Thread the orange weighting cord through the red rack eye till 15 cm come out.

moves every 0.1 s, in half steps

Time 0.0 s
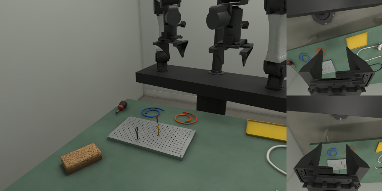C523 R532557497500600500580500440075 L579556448501600499577499437075

R500500500500500500475 L500500500500500500460
R500504475491490495500 L489506503503514505460
R500512437477474486500 L473516506509534511460
R495526399465458480500 L456528504512556521500
R487540369455444477500 L442538504515574526500
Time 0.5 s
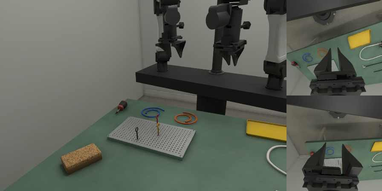C523 R531558493504600494585493447050 L577557448495600503572506431020

R473552348449436477500 L432550501515586532500
R463556338444430479500 L429556499511594535500
R452556332438426484500 L425560498510598539500
R444556332434424491500 L422564499508600540500
R439552334430424496500 L418564500504600544500
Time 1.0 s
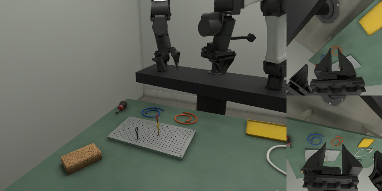C523 R524569470519595474595475481050 L567564448481597514531519407020

R434550337428424501500 L413566501503602547500
R429544339426426507500 L411568502501600549500
R424542342425428511500 L409570501498600552500
R419540351425432515500 L405572500494598555500
R416540360426436520500 L403574501492598556500
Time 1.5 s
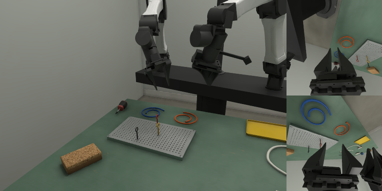C523 R511579449530583452595480524050 L554574447468591526478520405020

R417538375432442522500 L401578501489594558500
R423534390438448522500 L399582505489592559500
R433528410447458520500 L411590508488584555500
R444522427457466515500 L428598514491572547500
R459512446 L450602517494558536500
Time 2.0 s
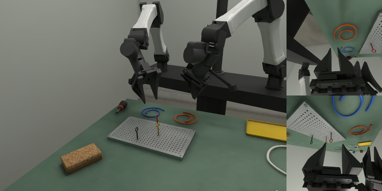C523 R498586436534571439588499547050 L541588447459583537436503423020

L474598521498542525500
R487500470484488505500 L487580519499530515500
R493498477489492503500 L492556516
hold
hold
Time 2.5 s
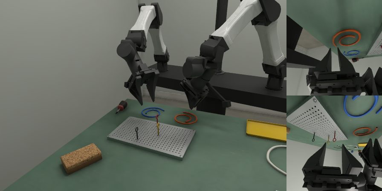C523 R496586433535569436586504551050 L540598448458581541427497432020

hold
hold
L499520515504506501500
L498532518505502504500
L497544522504500506500
L502558526507500504500
